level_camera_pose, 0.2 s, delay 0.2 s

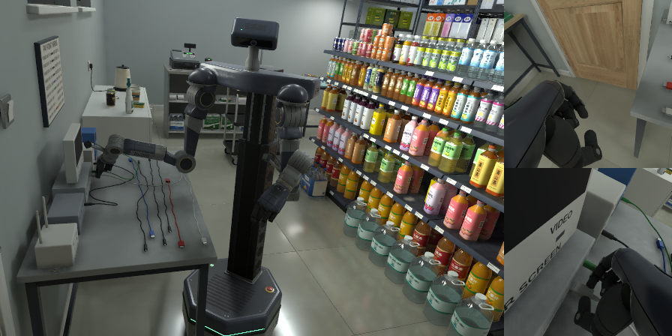R -636 719 1516, -29 95 -12, -39 -1 92, 5, tips 19 32 107, 18 59 109, 7 46 63, -10 44 55, -22 42 51. L 75 597 1049, -30 94 15, 45 0 89, 9, tips 18 -29 106, 18 -64 108, 7 -43 74, -10 -41 66, -21 -39 59. Base. Camera 752, 4 37 93, 99 -10 0
R341680629471595488461499592005t500500500i500500500m500500500r500500500l500500500 L519649512470594515545500589009t500500500i500500500m500500500r500500500l500500500 B500500500

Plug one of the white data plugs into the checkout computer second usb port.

R339679627471595488461500592000t503525484i507474480m500500499r500499501 L519649512470594515545500589010t500501500r500500499l501501499
